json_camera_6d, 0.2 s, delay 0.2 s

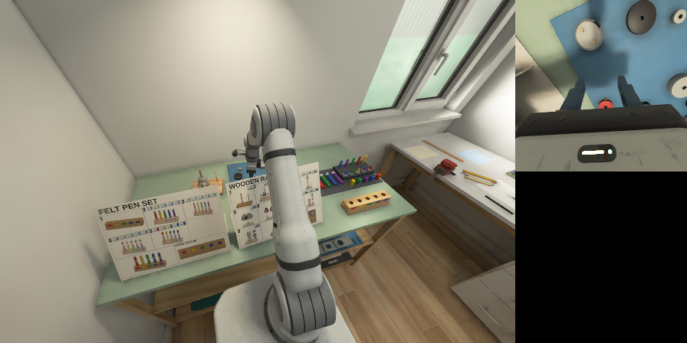R -33 26 940, -5 73 68, 4 -68 74, 53. Base. Camera 755, 0 -73 -68
{"arm": {"position": [-0.033, 0.026, 0.940], "rotation": [-0.998, -0.060, -0.002, 0.040, -0.677, 0.735], "gripper": 0.053}, "base": [0.000, 0.000, 0.000]}

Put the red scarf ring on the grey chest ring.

{"arm": {"position": [0.066, 0.052, 0.962], "rotation": [-0.998, -0.039, 0.040, 0.055, -0.678, 0.733], "gripper": 0.053}, "base": [0.000, 0.000, 0.000]}
